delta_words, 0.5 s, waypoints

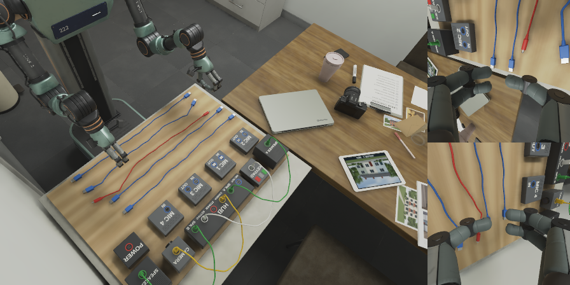R -253 861 447, 39 86 -34, 64 -52 -57, 18, tips 0 -18 129, 12 17 131, -12 17 131. L 62 861 803, 39 85 -35, -64 52 57, 17, tips 0 17 130, 12 -17 131, -12 -17 131. Base. Camera 1006, 7 84 53, 100 -8 0

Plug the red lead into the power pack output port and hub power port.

R left 42 down 34 near 43 tipaway 3 cw 5 tipleft 10 open 4t500498500i500502500m500502500 L left 13 down 42 near 18 tipaway 9 tipleft 8 open 4t500502500i500498500m500498500 B500500500
